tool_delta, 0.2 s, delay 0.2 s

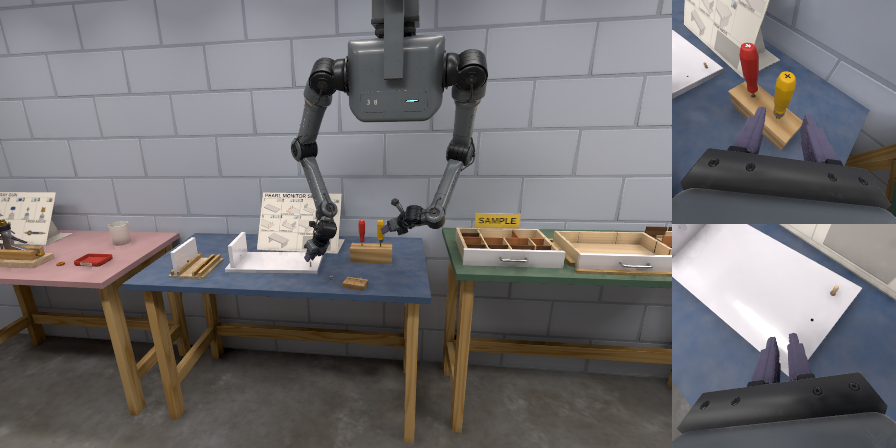R -141 683 1575, -40 78 47, 75 -1 66, 16. L 213 575 1606, -37 53 77, 90 -1 44, 50. Base. Camera 748, -1 32 95, 100 4 0

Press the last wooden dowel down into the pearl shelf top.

R503494512501489501500 L500501500 B500500500
